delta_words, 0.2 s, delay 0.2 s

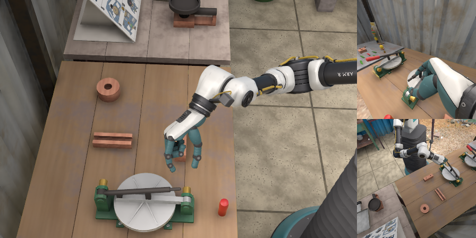R 26 964 538, 8 74 -66, -95 -16 -28, 26, tips 15 18 124, 15 75 125, 6 43 74, -10 40 66, -21 39 60. Base. Camera 1148, 1 82 58, 100 -1 0

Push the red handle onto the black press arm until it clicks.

R right 88 down 47 near 20 tipaway 3 ccw 10 tipright 8 open 1t499500500i500499500m500500500l500500500 B500500500
